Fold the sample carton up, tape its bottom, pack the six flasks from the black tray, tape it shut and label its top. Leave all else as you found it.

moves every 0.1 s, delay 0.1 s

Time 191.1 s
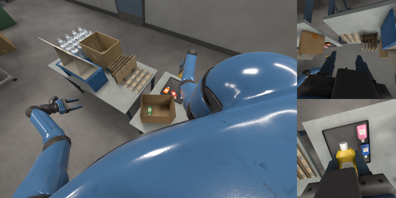C562 R579682412502600505587501451045e556627332 L367671335562557554443486581056e394625256 E470562

R474490464506486498500
R469490458506487498500
R466489454505488498500
R466489453504488499500
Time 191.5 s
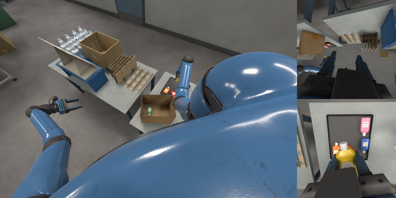C562 R566677395503599516595502469045e547642311 L367671335562557554442486581056e394625256 E470562

R465489452504488499500
R465490452504489499500
R465491452504489499500
R465492452504489499500
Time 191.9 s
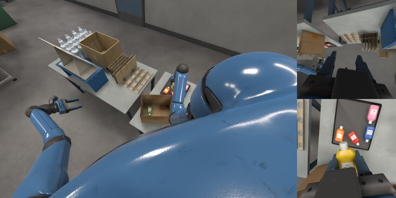C562 R550673374502597523599501486045e541649289 L367671335562557554442486581056e394625256 E470562

R465493452504490498500
R464496451503493499500
R465499451
R467507454
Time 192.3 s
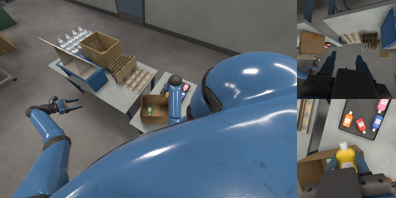C562 R535671353502596528600499496045e539651266 L367671335562557554442486581056e395625256 E470562

R470516458
R481514472
R493506489
hold
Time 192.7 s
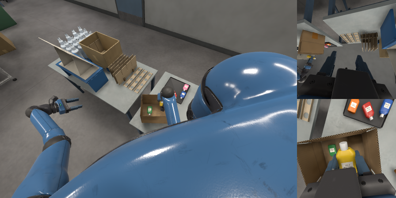C562 R526675341501596528600500496045e544649253 L367671335562557554442486581056e394625256 E470562

hold
R501523499493499500500
R502545497486499500500
R503551496485500501500
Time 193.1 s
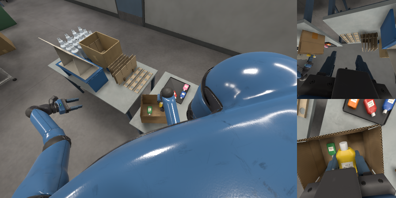C562 R527685340501599517600500497045e543649255 L367671335562557554442486581056e394625256 E470562

R504550497486500501500
R507550497489500500500
R512548498494500500500
R516547498497500500500
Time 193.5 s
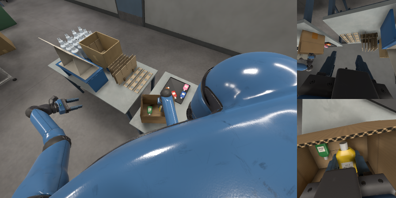C562 R530708339500600500600500497045e541650259 L367671335562557554442486581056e394625256 E470562

R516544498
R510534499
R504522500
R501517500
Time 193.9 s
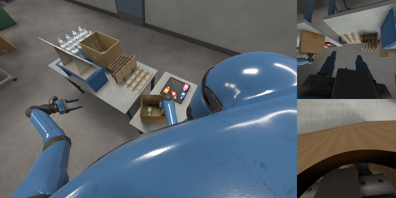C562 R535724339500600499600500497045e540650261 L367671335562557554442486581056e394625256 E470562

R500516500
R500510500
hold
hold
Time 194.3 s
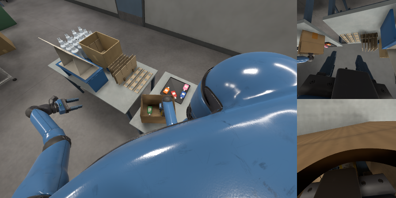C562 R535728339500600500600500497045e540650261 L367671335562557554442486581056e394625256 E470562

hold
hold
hold
R500499499
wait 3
R500500500500500500514
R500500500500500500511
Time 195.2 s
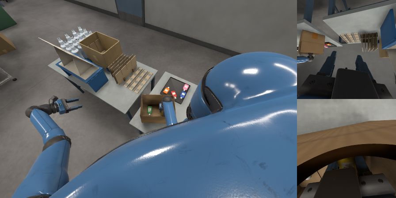C562 R535728339500600500600500497045e540650261 L367671335562557554442486581056e394625256 E470562

hold
hold
hold
hold
R499486500
